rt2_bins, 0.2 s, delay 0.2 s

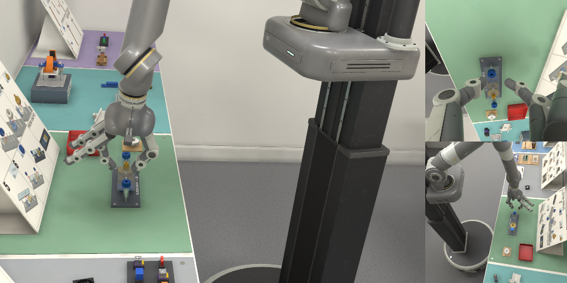R 518 11 883, 4 -21 -98, 96 -27 9, 33, tips 0 -30 176, 30 123 158, 0 27 178, -30 123 158. Camera 749 1143 1502, -33 -84 -43, -94 33 10

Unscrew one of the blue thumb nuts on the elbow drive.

0 125 124 122 142 128 64 198 128 128 128 128 128 128 128 128 128 128 128 128
